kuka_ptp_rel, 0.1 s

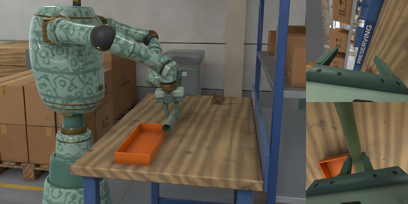R joints 94 36 -116 85 112 -62 -28, 529 -199 934, 9 16 -98, 100 3 9, 29. L joints 82 40 -126 106 -1 -94 65, 571 214 1004, 100 1 -8, -8 1 -100, 110. Torso joints 400. Base. Camera 793 -1745 1359, -21 95 -23, 98 22 0

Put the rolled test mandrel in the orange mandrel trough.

R: PTP_REL {A1 0.59, A2 3.59, A3 -0.45, A4 1.80, A5 0.67, A6 -0.31, A7 -1.72}
R: GRIP(19.4)
L: PTP_REL {A1 0.19, A2 0.12, A3 0.05, A4 0.30, A5 0.13, A6 -0.08, A7 -0.16}
SET_torso({t1 -1.3})
